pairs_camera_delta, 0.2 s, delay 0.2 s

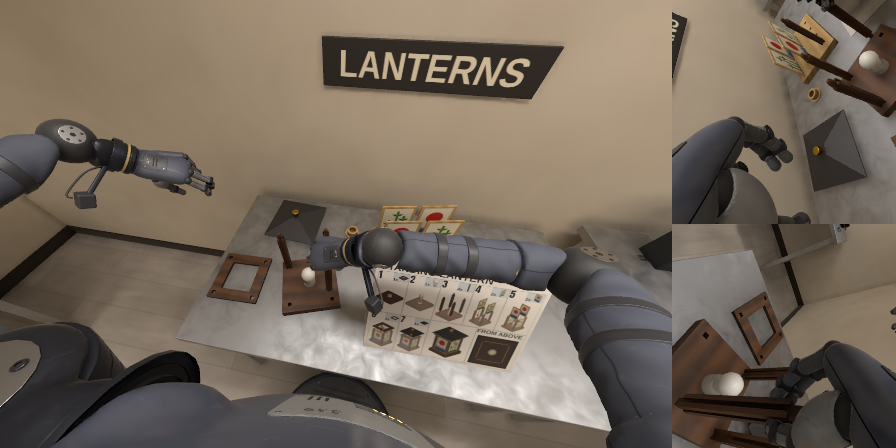R -23 100 586, -1 19 98, -100 5 -2, 15, tips 15 31 124, 23 61 125, 6 61 125, -10 42 57, -21 38 54. L -367 -87 582, -3 25 97, -100 7 -5, 50, tips 15 -14 124, 23 -80 125, 6 -79 125, -10 -40 66, -21 -39 60. Base. Head 12 50. Camera 764, 0 -64 -77

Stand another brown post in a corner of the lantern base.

R: position x=+7 y=+27 z=+9 rotation rx=-0.2 ry=-3.5 rz=-3.8 grip=-14 thumb thumb_x=+2 thumb_y=+15 thumb_z=-5 index index_x=-1 index_y=-7 index_z=-2 middle middle_x=+0 middle_y=-6 middle_z=-2 ring ring_x=+0 ring_y=+0 ring_z=+0 little little_x=+1 little_y=+0 little_z=+0 | L: position x=+0 y=+0 z=+0 grip=-1 thumb thumb_x=+0 thumb_y=+0 thumb_z=+0 index index_x=+0 index_y=+0 index_z=+0 middle middle_x=+0 middle_y=+0 middle_z=+0 ring ring_x=+0 ring_y=+0 ring_z=-1 little little_x=+0 little_y=+0 little_z=+0 | base forward=+0 left=+0 turn_left=+0.0 | head pan=-0.2 tilt=+0.0
